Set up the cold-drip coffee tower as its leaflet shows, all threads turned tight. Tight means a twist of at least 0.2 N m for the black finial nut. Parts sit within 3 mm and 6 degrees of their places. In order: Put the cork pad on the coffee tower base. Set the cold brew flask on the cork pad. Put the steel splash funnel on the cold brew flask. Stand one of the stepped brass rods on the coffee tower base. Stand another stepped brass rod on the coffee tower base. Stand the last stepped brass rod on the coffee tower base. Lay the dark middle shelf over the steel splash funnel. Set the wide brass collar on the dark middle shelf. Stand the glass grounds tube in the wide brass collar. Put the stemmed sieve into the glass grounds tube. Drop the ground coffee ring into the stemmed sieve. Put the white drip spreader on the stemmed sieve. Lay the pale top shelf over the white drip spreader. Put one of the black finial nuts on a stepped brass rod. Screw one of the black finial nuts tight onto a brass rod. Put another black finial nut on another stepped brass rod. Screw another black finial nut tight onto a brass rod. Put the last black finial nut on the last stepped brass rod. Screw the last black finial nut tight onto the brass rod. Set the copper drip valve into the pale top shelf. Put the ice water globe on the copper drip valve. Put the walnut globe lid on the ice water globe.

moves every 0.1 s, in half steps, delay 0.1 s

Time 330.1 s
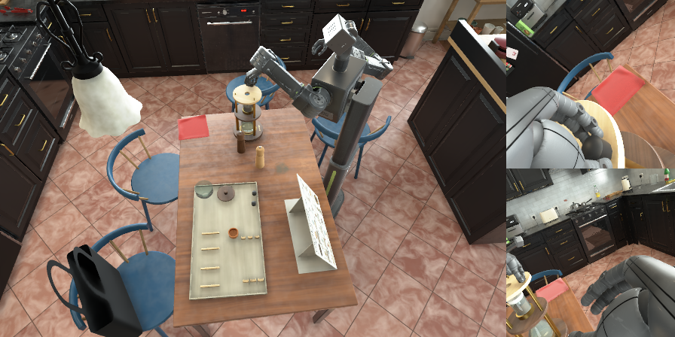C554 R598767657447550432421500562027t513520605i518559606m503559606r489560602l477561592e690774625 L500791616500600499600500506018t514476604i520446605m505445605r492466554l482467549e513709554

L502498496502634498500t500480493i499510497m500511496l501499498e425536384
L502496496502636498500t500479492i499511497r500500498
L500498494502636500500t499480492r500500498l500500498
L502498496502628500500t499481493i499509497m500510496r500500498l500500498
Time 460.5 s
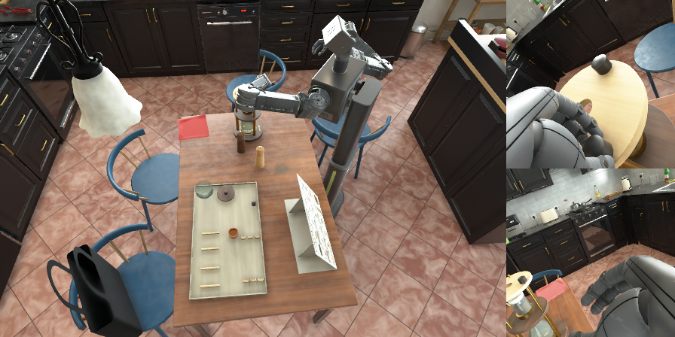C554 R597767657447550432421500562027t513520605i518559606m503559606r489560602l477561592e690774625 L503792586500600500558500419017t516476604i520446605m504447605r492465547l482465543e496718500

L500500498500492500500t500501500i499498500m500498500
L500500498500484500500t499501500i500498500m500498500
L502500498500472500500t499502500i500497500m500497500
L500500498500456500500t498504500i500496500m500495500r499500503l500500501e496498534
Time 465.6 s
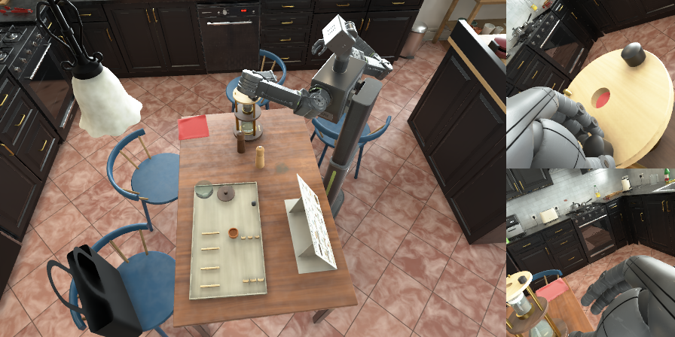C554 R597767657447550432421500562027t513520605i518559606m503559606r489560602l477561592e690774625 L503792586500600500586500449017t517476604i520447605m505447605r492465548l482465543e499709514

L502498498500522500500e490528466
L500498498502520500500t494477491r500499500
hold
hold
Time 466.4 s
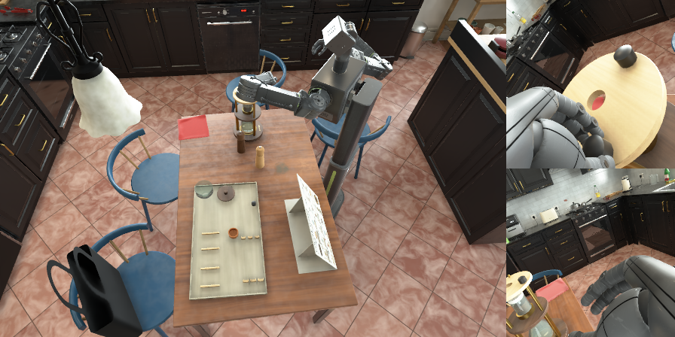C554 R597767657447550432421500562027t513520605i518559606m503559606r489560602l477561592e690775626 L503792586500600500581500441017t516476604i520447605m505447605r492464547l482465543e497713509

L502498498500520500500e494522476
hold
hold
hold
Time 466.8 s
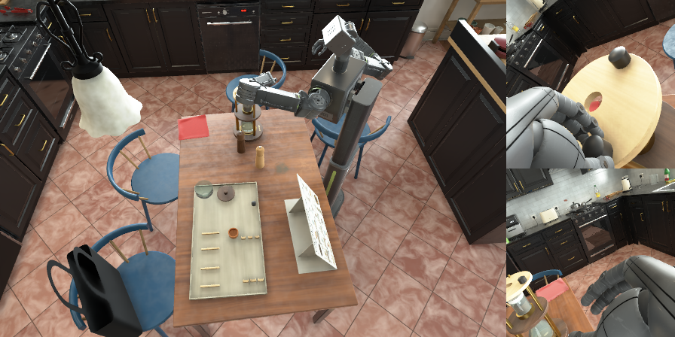C554 R597767657447550432421500562027t513520605i518559606m503559606r489560602l477561592e690775625 L503792586500600500576500435017t516476604i520447605m505447605r492464547l482465543e497715507

Lt492477491
hold
Lt496483494i498509497m500507497
Lt497494498i499503499m500503499
Lt500501500i500499500m500499500
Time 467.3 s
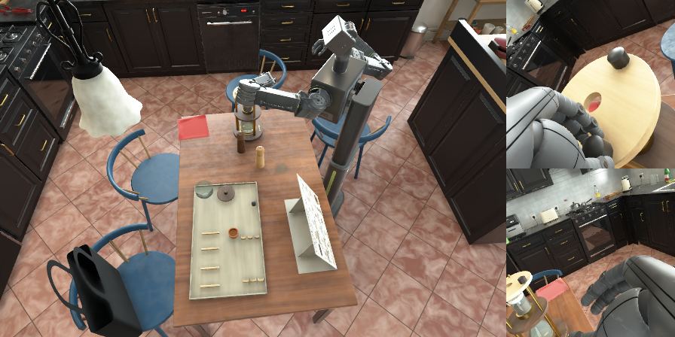C554 R597767657447550432421500562027t513520605i518559606m503559606r489560602l477561592e690775625 L503792586500600500575500434017t516476604i520447605m505447605r492464547l482465543e497716506

L500498498500498500500t500501500i501499500m500498500
L500500498500490500500t499501500i501498500m500498500
L500500496500478500500t499502500i500497500m500497500
L500500498500464500500t498504500i500495500m500495500r500501501l500501501
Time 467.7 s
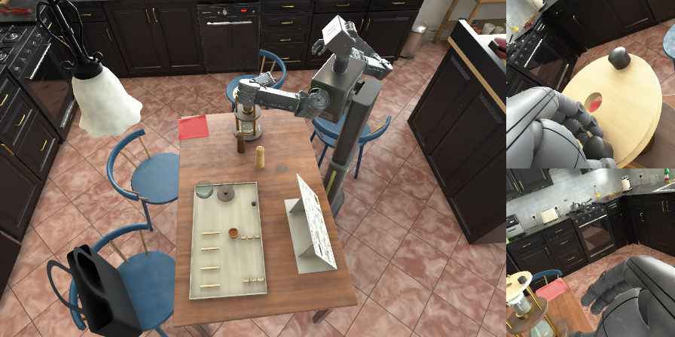C554 R597767657447550432421500562027t513520605i518559606m503559606r489560602l477561592e690775625 L503792586500600500577500437022t517479605i521445605m505445605r492464547l482465543e497716507

L500500498500442500500t497504500r500500503l501502502e502490556
L500500498500428500500i500497500r500502505l500502505e513468578
L502498498500444502500t498501500r500501503l500501503
L502498498500470502500r500502503
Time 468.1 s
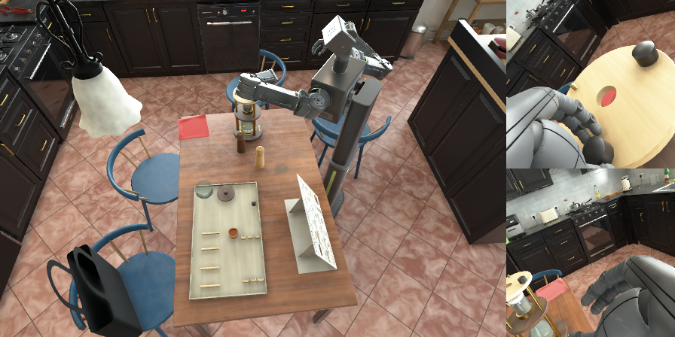C554 R597767657447550432421500562027t513520605i518559606m503559606r489560602l477561592e690774625 L503792586501600500594500466030t514483605i521440605m505440605r492465551l482467546e497714515

Lt499499500r500501503l501500501e506490516
L500498496500498500500
Ll500500501
Lr500500502l500500501
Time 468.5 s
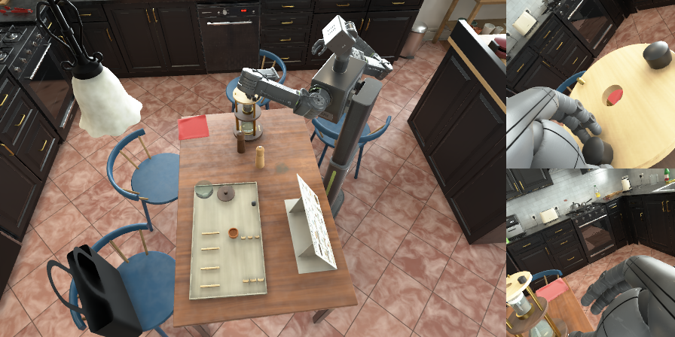C554 R597767657447550432421500562027t513520605i518559606m503559606r489560602l477561592e690775625 L503792586500600500596500474030t513482605i520440605m505440605r492467554l482467548e499711519

L502500498500502500500l500500501
L502500496500516500500l500500501
L502500496500528500500l500500502
L500498494500526500500
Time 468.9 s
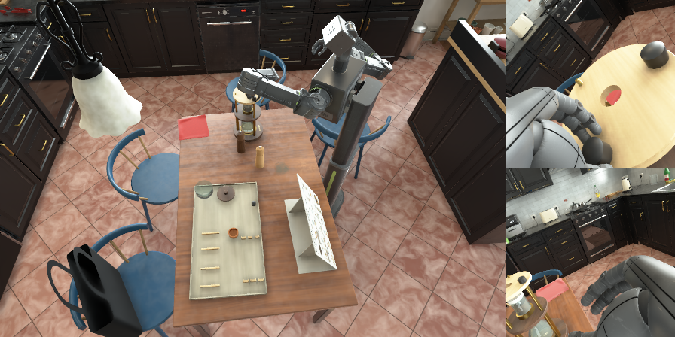C554 R597767657447550432421500562027t513520605i518559606m503559606r489560602l477561592e690775625 L503792586500600500595500469030t513482605i520440605m505440605r492467556l482467549e498711519

hold
hold
hold
L502500500
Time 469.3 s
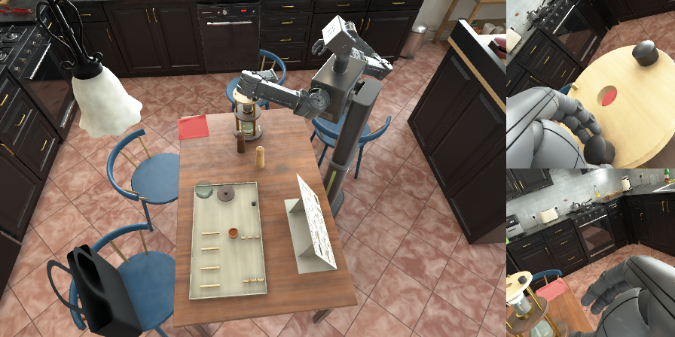C554 R597767657447550432421500562027t513520605i518559606m503559606r489560602l477561592e690775625 L503792586500600500592500460030t513482605i520440605m505440605r492467556l482467550e498711516

Lt500497500i499502500m501502500
Lt500495500i499508500m501505500
Lt500495500i500507500
Lt499500500m500505500
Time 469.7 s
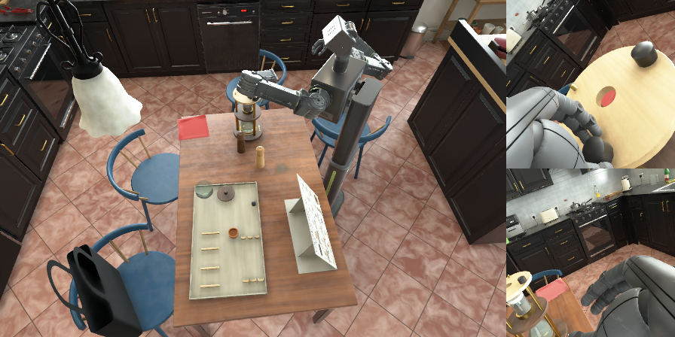C554 R597767657447550432421500562027t513520605i518559606m503559606r489560602l477561592e690775625 L503792586500600500592500461024t513479605i520444605m506443605r492467556l482467550e498711516

Lt500501500i500504500m500505500
Lt500495499i499502500m500501500
Lt501486497i499504499m499503498r500500498l501500498
Lt502479494i499506498m499506497
L500498496500502500500i499508497m499507497r500500497
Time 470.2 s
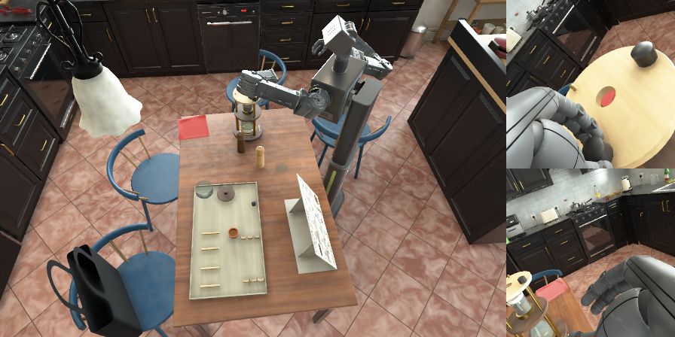C554 R597767657447550432421500562027t513520605i518559606m503559606r489560602l477561592e690775625 L503792586500600500592500461019t513478605i520447605m505446605r492467555l482467549e498711516

L500498496500514500500t501481494i499510497m500509497l501500498
L500498496500526500500r500500498
L500498496500534500500t501480493m500509496r500500498l501500498
L500498496502538500500t500479492r500500498l500500498
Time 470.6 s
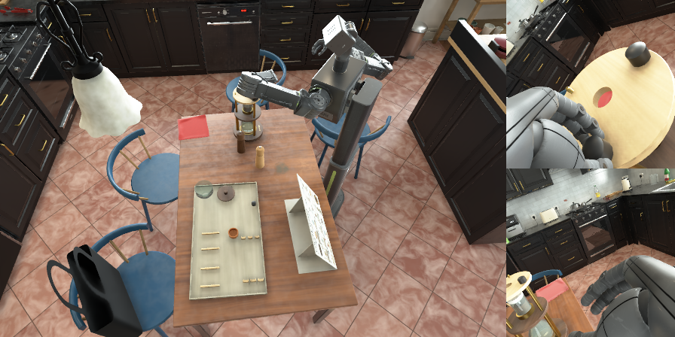C554 R597767657447550432421500562027t513520605i518559606m503559606r489560602l477561592e690774625 L503792586500600499588500452017t514477604i520448605m505447605r492467552l483467547e498712514

L500498496502538500500t499477492i498511496m500509496r500500498l500500498e494520456
L502498496500538500500t498475491i498513495m500510496r500500498l500500498
L502498498500538500500r500500498e494528456
L502498498500538500500t496475490r500499498l500499499
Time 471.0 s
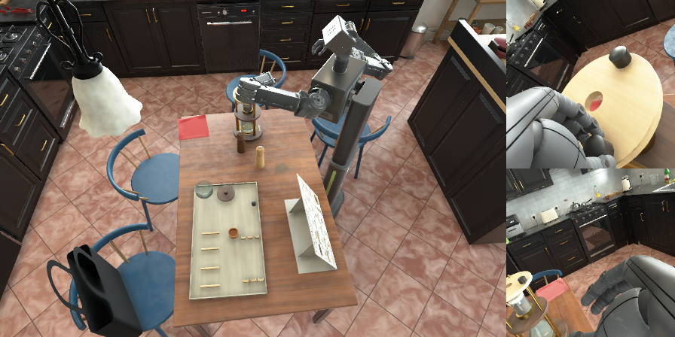C554 R597767657447550432421500562027t513520605i518559606m503559606r489560602l477561592e690774625 L503792586500600499575500434016t518476604i521447605m505448605r492467550l482467545e497714507

L502498498502528500500t494475490i497514495l500499499e496526466
hold
Lt491475490r500499499l500499499
hold
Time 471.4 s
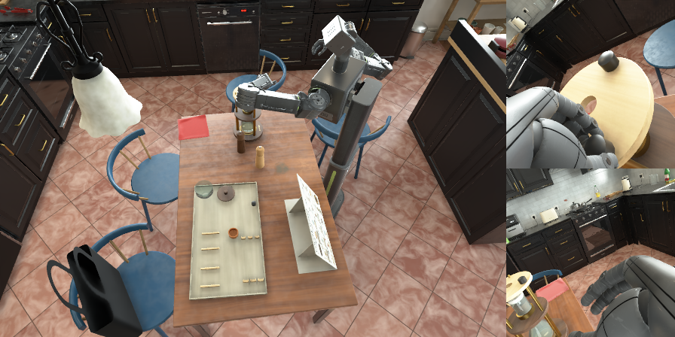C554 R597767657447550432421500562027t513520605i518559606m503559606r489560602l477561592e690775625 L503792586499600500564500424016t520476604i520447605m505448605r492466548l482466544e496718502

Lt489475490
hold
Lt488475490r499499499
hold
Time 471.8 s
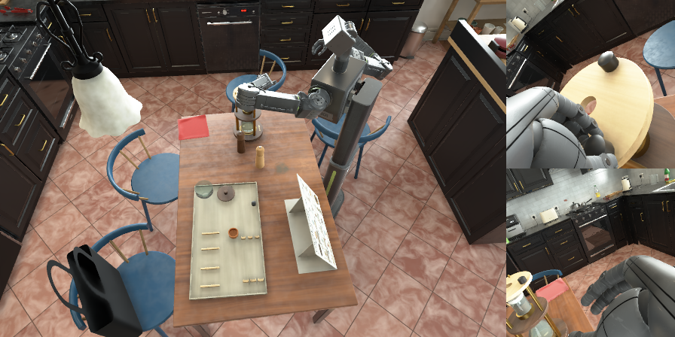C554 R597767657447550432421500562027t513520605i518559606m503559606r489560602l477561592e690774625 L503792586499600500565500424016t519476604i519447605m505448605r492465548l482465543e496718502

hold
Lt488475489r500499500l500499500
hold
hold
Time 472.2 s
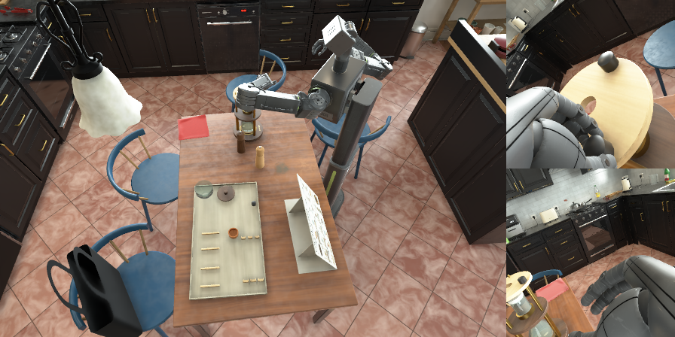C554 R597767657447550432421500562027t513520605i518559606m503559606r489560602l477561592e690774625 L503792586499600500565500424016t518476604i519447605m505448605r491464547l482465543e496718502

L502498498500512500500
L502498498500522500500
L502498498500522500500
hold
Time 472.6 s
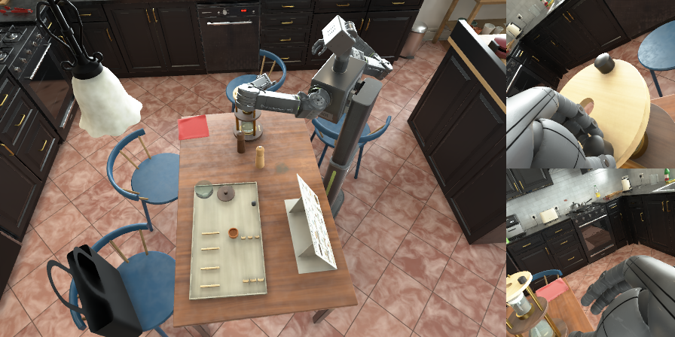C554 R597767657447550432421500562027t513520605i518559606m503559606r489560602l477561592e690774625 L503792586499600500559500420017t518476604i519447605m505447605r492464547l482465543e496718501

hold
hold
hold
Lt495488496i500507498m500505498
L502498496500500500500t501500500i500500501m500501500
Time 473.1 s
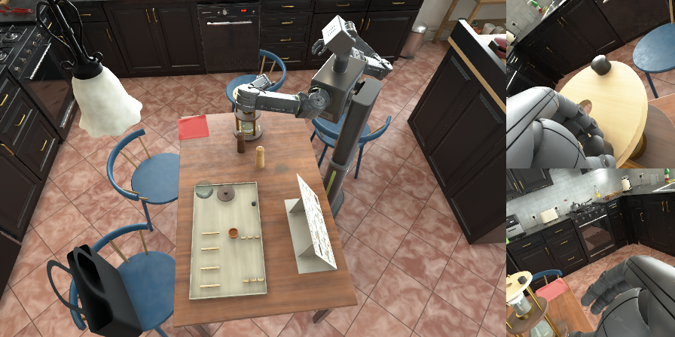C554 R597767657447550432421500562027t513520605i518559606m503559606r489560602l477561592e690774625 L503792586499600500557500418017t518476604i519447605m505447605r492464547l482465543e496718500

L502498496500496500500t500501500i500499500m500499500
L502498498500492500500t499502500i499498500m500498500
L502500498500480500500t498502500i500498499m500497500
L502500498500466500500t498502500i500497500m500497500
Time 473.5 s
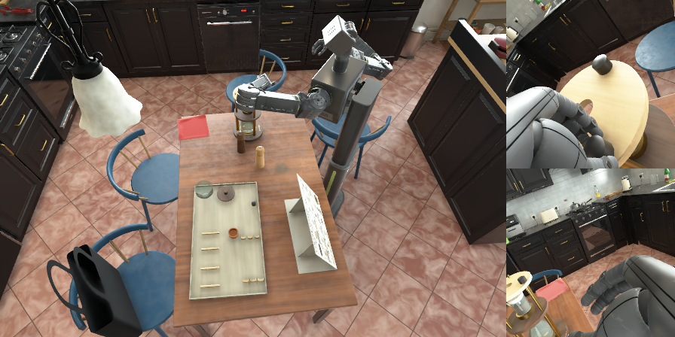C554 R597767657447550432421500562027t513520605i518559606m503559606r489560602l477561592e690774625 L503792586499600500560500420021t519478605i519444606m505446605r492464547l482465543e496718500

L500500498500450500500t497505500i500495500m500494500r500500501l500502502e496496540
L500498498500442500500t496503500i500496500r500503503l500501503
L502498500500456500500r500502505l501502504
Lt497500500m501499500r500501503l500501502
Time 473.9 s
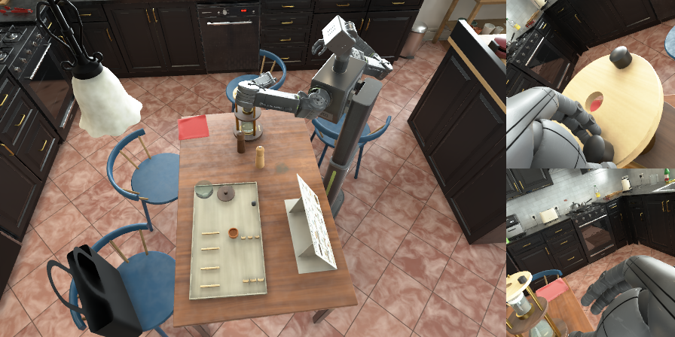C554 R597767657447550432421500562027t513520605i518559606m503559606r489560602l477561592e690774625 L503792586500600500580500440030t515482605i519440606m505440605r492466549l482466545e496718506

Lr500500502l500500501
Lr500500502l500500501
hold
L500500496l500500501
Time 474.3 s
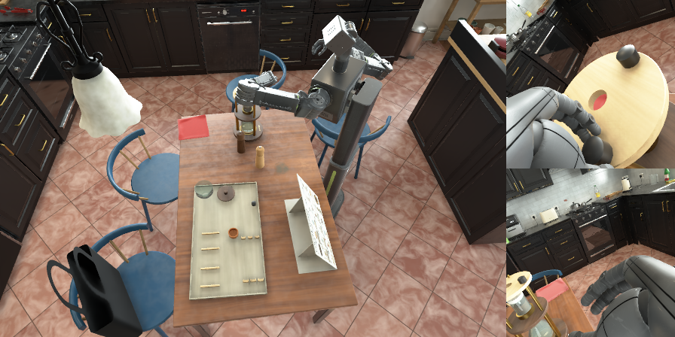C554 R597767657447550432421500562027t513520605i518559606m503559606r489560602l477561592e690774625 L503792586500600500583500445030t513482605i519440606m506439605r492466553l482467547e496718509

Lr500500502l500500501
Ll500500501
L498500496r500500502l500500501
hold
Ll501500501
Ll501501501
